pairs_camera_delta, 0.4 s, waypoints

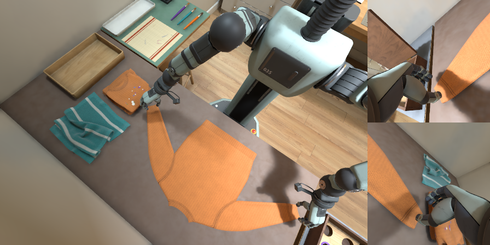R -149 -77 842, -7 36 93, -95 27 -18, 38, tips 13 14 104, 17 65 105, 4 65 105, -10 66 102. L 467 360 718, -7 35 93, -2 -94 35, 38, tips 13 -14 104, 18 -64 105, 4 -65 105, -10 -65 102. Base. Camera 1616, 7 -37 -93

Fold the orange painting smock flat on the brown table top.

R: position x=-5 y=+18 z=+53 rotation rx=-0.4 ry=+0.4 rz=+1.0 thumb thumb_x=+0 thumb_y=+0 thumb_z=+0 index index_x=+0 index_y=+0 index_z=+0 ring ring_x=+0 ring_y=+0 ring_z=+0 | L: position x=-1 y=+21 z=+53 rotation rx=-0.6 ry=+0.0 rz=-0.1 grip=-1 thumb thumb_x=+0 thumb_y=+0 thumb_z=+0 index index_x=+0 index_y=+0 index_z=+0 middle middle_x=+0 middle_y=+0 middle_z=+0 ring ring_x=+0 ring_y=+0 ring_z=+0 | base forward=+0 left=+0 turn_left=+0.0
